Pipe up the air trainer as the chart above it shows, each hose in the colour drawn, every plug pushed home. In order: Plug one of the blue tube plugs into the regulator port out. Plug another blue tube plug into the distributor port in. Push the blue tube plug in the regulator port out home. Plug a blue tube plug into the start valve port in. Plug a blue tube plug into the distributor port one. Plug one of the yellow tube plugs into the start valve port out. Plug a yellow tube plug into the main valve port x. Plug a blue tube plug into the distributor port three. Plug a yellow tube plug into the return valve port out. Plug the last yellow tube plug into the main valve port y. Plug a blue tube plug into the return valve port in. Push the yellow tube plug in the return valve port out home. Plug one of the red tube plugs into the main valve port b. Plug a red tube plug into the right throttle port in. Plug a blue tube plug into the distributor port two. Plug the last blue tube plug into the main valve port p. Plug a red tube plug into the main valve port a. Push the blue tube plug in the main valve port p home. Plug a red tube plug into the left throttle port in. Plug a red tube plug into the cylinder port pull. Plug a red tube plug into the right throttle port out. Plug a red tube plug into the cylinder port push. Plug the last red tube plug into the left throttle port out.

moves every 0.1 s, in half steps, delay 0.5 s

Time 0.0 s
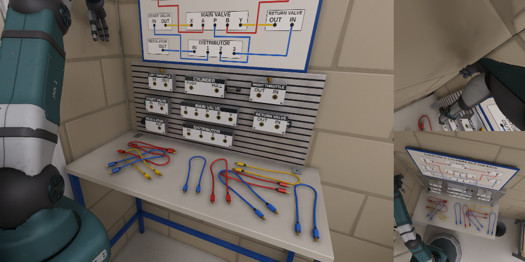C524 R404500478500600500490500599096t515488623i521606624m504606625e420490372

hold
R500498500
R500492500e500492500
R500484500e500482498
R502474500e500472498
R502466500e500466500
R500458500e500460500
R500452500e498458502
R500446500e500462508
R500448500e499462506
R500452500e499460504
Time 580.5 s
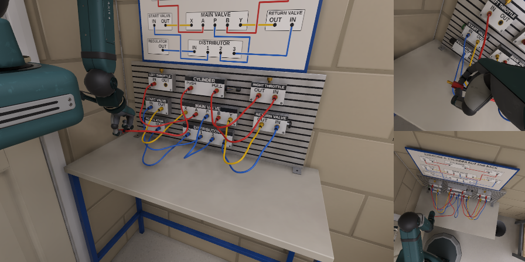C524 R437574421479598506546505589000t517536605i519557607m507545563e438433391

R524470528498534519500
R520478529498534519500
R518482529498534519500
R516486531500534518500
R515490534500534518500
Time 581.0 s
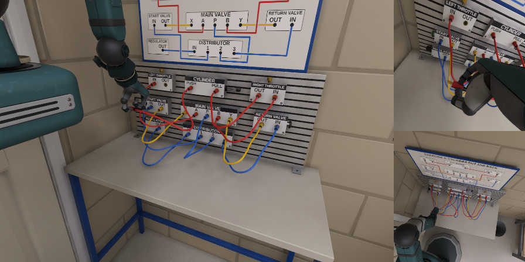C524 R446557426466593512570516570000t517536605i519557607m507545563e440419377

R513494532498534519500t505517491i504481487
R511494533498534519500
R511494535498534519500
R511494535498534519500
R509496535498534519500
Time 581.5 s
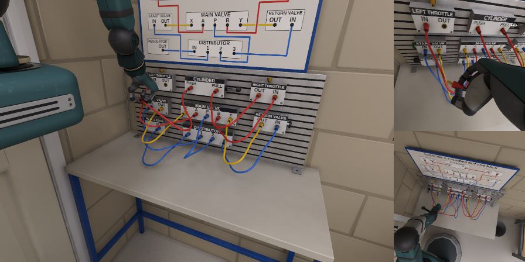C524 R449552435455586524583531545000t517536605i519557607m507545563e441418375

R509496533499534516500
R509496533497536517500
R509496533497536517500
R509494535497536517500
R509494535497536515500
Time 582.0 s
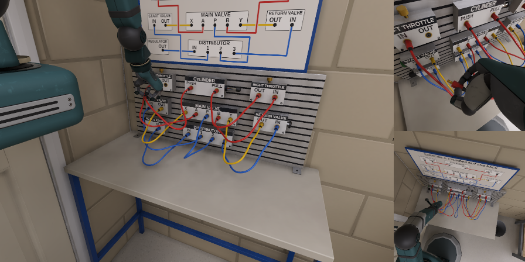C524 R451551443450579535587546520000t518535605i519556607m507545563e441419376

R509494537497536515500
R510494539497534515500
R513496546496528511500
R519498553498520509500
R524498556499512504500
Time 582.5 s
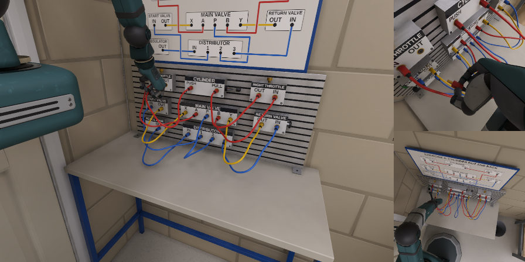C524 R454549454453572551579560489000t518535605i519556607m507545563e441422380

R525498552
R517500535
hold
hold
hold
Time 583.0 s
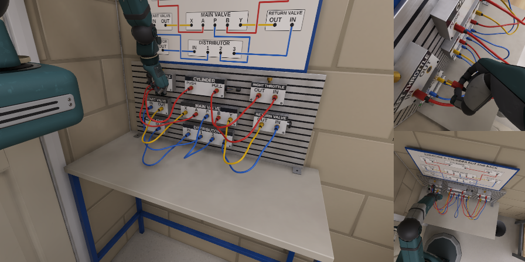C524 R458548467459569559569567471000t518535605i519556607m507545563e442428385

R505496505502500500500
R511496512504500497500
R511498512504498497500
R506498509
R504498509502500500500
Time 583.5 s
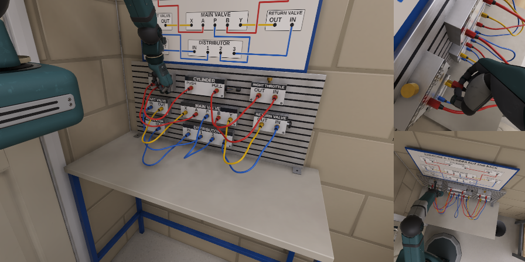C524 R460548471459569560569566471000t518535605i519556607m507545563e443430387

R504500507
R504500507
R504500507
hold
hold
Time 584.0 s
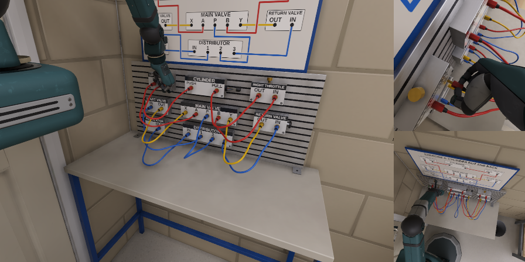C524 R462548474459568561570566473000t518535605i519556607m507545563e444431388

hold
hold
R503498505
R504498509
R505498513502502500500
